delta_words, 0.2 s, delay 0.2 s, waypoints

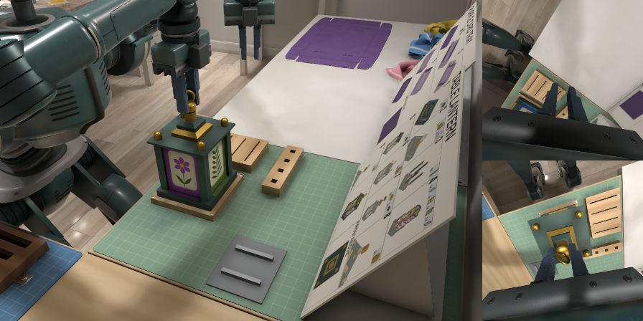R -109 352 696, 0 100 0, 47 0 88, 25. L 9 359 949, 0 100 0, 100 0 1, 18. Base. Camera 563, -2 57 82, 100 3 0

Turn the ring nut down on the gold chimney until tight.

R near 1 cw 53 close 25 L up 1 tipaway 0 B501500500
